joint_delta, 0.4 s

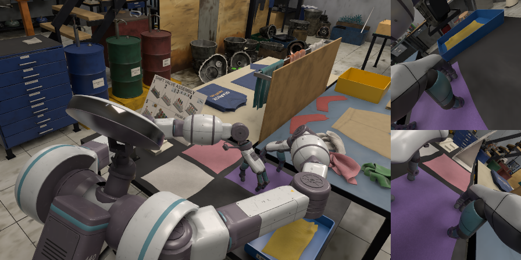R joints 123 37 -94 53 126 -68 -70, 936 -260 25, 1 -1 -100, 20 98 0, 65, tips 21 16 153, 30 101 155, 5 101 155. L joints 116 11 -84 74 105 -63 -45, 753 -220 23, 0 0 -100, 21 98 0, 64, tips 21 -16 153, 30 -100 154, 5 -101 154. Torso joints 291. Base. Camera -274 -463 941, 74 40 -53, 50 -86 5

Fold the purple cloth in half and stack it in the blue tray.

R494504502508497506501501t500500500i500500500m500500500 L495499499497497502496501t500500500i500500500m500500500 B500500500
